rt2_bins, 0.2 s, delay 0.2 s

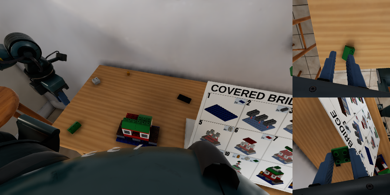R 440 -205 332, 1 1 -100, -99 16 0, 31. L 271 431 127, -1 0 -100, -17 -99 0, 21. Base. Head 22 50. Camera 101 28 512, 59 24 -77, 37 -93 0

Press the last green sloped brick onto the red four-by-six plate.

0 128 128 128 128 128 128 255 123 124 111 128 128 127 206 128 128 128 128 128
